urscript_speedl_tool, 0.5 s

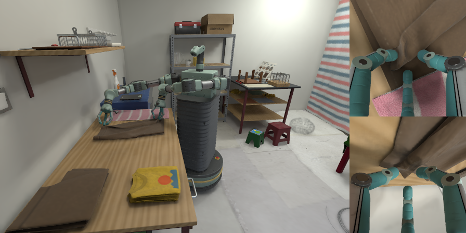R -542 551 1175, -8 76 -64, 37 -57 -73, 34, tips 0 -26 147, 21 12 147, -21 13 147. L -148 561 1292, -23 91 -34, -92 -31 -22, 38, tips 0 27 147, 24 -14 146, -23 -13 147. Base. Camera 1379, 0 39 92, 100 1 0

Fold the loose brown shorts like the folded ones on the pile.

speedl(in_tool([-0.004, 0.006, -0.017, 0.04, 0.02, 0.00]), a=5) # right
rq_move(181) # right
set_thumb([0.000, -0.007, 0.000]) # right
set_index([0.009, 0.005, 0.000]) # right
set_middle([-0.008, 0.004, 0.000]) # right
speedl(in_tool([0.012, 0.002, -0.019, -0.02, -0.01, -0.01]), a=5) # left
rq_move(173) # left
set_thumb([0.000, 0.009, 0.000]) # left
set_index([0.007, -0.005, 0.000]) # left
set_middle([-0.006, -0.004, 0.000]) # left
set_base([0.000, 0.000, 0.000])
